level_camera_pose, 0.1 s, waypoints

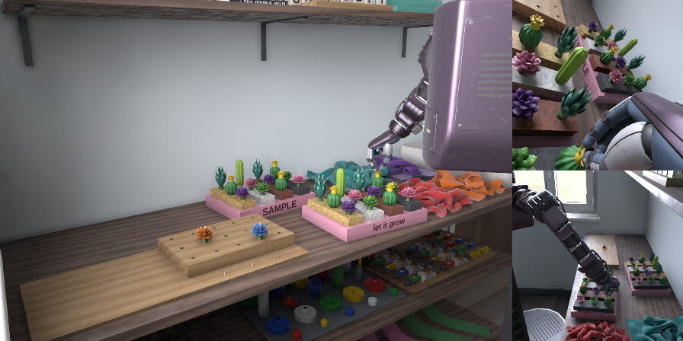R 361 324 1220, 0 100 0, -98 0 19, 0, tips 13 33 103, 20 46 105, 5 41 102, -8 33 52, -18 33 47. Base. Camera 1227, -1 26 97, 100 2 0
R590581555500600500402500519000t500500500i500500500m500500500r500500500l500500500 B500500500

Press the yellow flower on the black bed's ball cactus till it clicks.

R590582555499600500402499519000t501502499i499496499m500501501l500500499
